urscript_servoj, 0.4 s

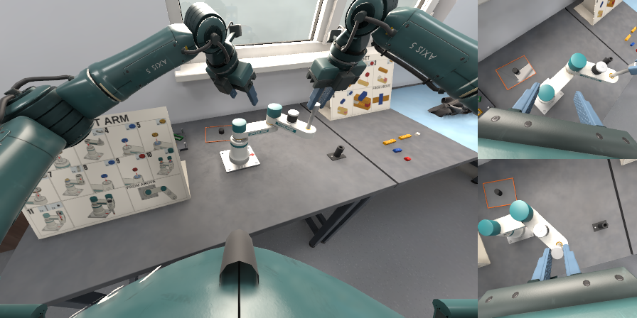R joints 94 41 -73 87 -97 97 31, 558 -220 272, 26 5 -96, 23 -97 1, 23. L joints 90 18 -70 82 -108 78 25, 587 -13 279, 45 -35 -82, -61 -79 0, 67. Torso joints 348. Base. Head 0 45. Camera 111 0 498, 71 0 -71, 0 -100 0
servoj([1.6483, 0.7222, -1.2701, 1.5104, -1.6844, 1.6987, 0.5359]) # right
rq_move(202) # right
servoj([1.5720, 0.3136, -1.2285, 1.4397, -1.8782, 1.3547, 0.4412]) # left
rq_move(100) # left
set_torso([0.348])
set_base([0.000, 0.000, 0.0000])
set_head([0.0011, 0.7867])

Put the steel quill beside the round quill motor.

servoj([1.5672, 0.7519, -1.2931, 1.5672, -1.7271, 1.6209, 0.5578]) # right
rq_move(226) # right
servoj([1.5719, 0.3143, -1.2283, 1.4407, -1.8782, 1.3548, 0.4416]) # left
set_base([0.000, 0.000, 0.0001])
